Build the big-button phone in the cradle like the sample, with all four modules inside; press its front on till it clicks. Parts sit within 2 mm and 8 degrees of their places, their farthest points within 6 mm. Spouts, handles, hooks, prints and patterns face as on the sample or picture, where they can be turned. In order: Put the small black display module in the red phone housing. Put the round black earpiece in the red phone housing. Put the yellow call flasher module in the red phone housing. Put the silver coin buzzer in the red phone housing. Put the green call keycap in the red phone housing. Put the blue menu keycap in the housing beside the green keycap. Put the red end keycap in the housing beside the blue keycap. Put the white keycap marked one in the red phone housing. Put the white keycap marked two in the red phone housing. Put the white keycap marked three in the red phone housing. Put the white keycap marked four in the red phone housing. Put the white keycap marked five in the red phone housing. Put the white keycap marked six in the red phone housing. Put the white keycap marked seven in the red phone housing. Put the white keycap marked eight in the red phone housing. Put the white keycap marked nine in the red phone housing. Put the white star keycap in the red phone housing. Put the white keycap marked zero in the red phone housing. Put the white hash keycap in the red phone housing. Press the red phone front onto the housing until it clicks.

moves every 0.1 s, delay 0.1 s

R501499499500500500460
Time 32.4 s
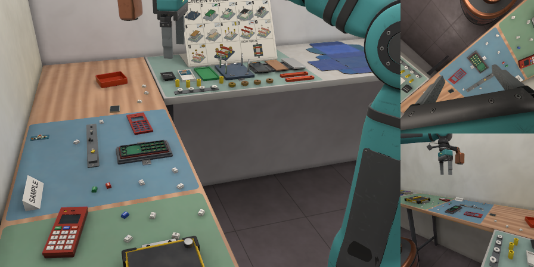C529 R482568476500600500481500402110

R499502501500499500460
R495506505500498500460
R487514513500497500471
R478523522500496500500
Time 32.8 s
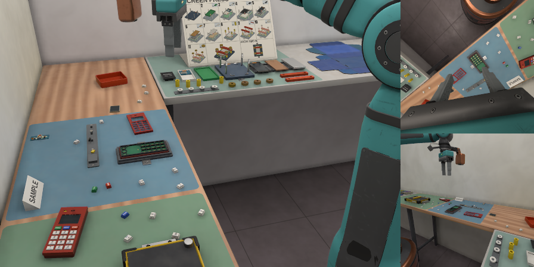C529 R481570478500600500483500401056

R471531530500495500500
R467536534500495500500
R466537535500495500500
R466537535501494501500
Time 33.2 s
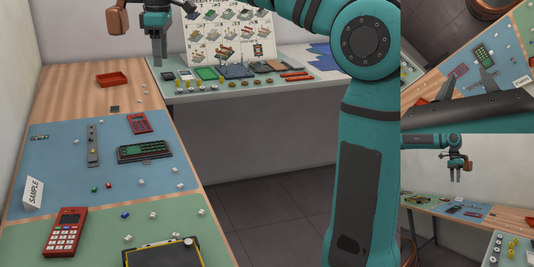C529 R471580488500600500488500401056

R466537536501494501500
R466537536501494501500
R465537536500495500500
R465537536500494500500
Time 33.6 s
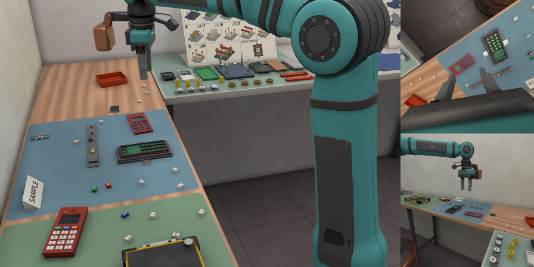C529 R457596503500600500496500400056

R465537536500494500500
R465538536501494501500
R465537535501495501500
R465537536501495500500
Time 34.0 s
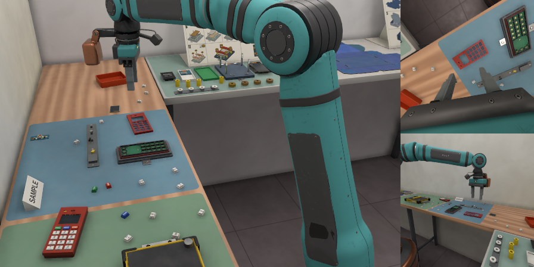C529 R444609516500600500503500400056

R466537536500494500500
R465537536500494500500
R468536533500494501500
R472535529501495501500
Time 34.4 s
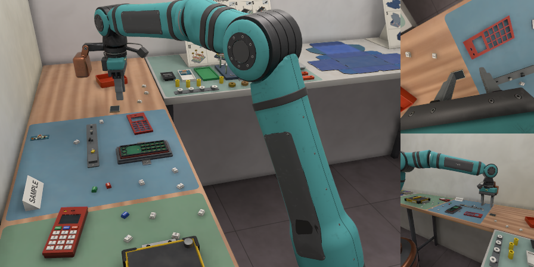C529 R432623529500600500510499401056

R479529522501495501500
R487521513501496500500
R494512506500497500500
hold
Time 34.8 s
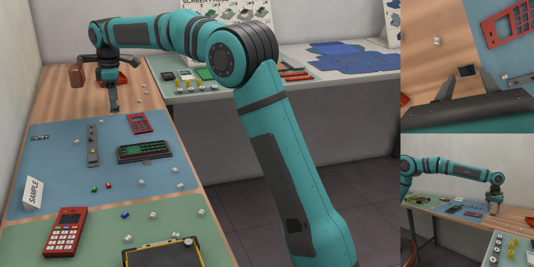C529 R426632536500600500516500401056

hold
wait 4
R501497498
hold
R501497498
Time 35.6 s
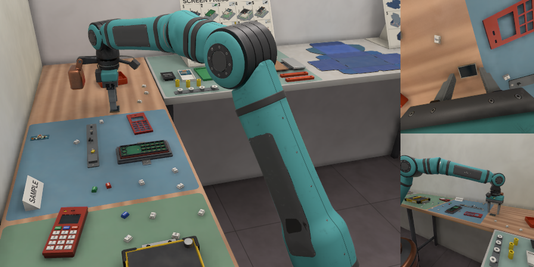C529 R426632536500600500516500401056

hold
R501498499
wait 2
R502502498
R502507498
R502508498
